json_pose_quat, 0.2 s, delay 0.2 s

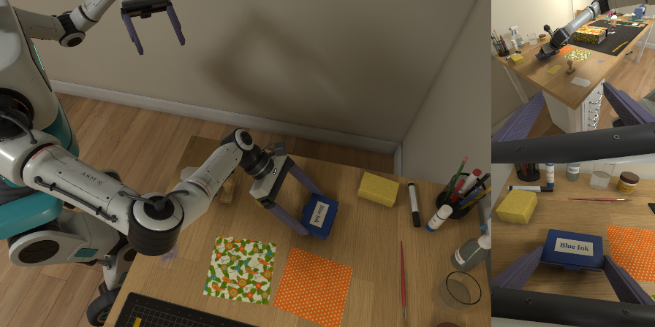R 575 -507 39, 45 -63 -63, -82 -58 0, 110. L 448 67 232, -8 -91 -42, -100 5 8, 111. Camera 209 -818 846, 30 52 -80, 86 -51 -1
{"right": {"position": [0.575, -0.507, 0.039], "rotation": [0.198, 0.803, -0.415, 0.380], "gripper": 0.110}, "left": {"position": [0.448, 0.067, 0.232], "rotation": [0.413, 0.595, -0.595, 0.349], "gripper": 0.111}}

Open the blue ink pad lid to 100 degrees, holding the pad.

{"right": {"position": [0.566, -0.437, 0.057], "rotation": [0.143, 0.851, -0.301, 0.406], "gripper": 0.107}, "left": {"position": [0.449, 0.035, 0.224], "rotation": [0.372, 0.625, -0.593, 0.344], "gripper": 0.095}}
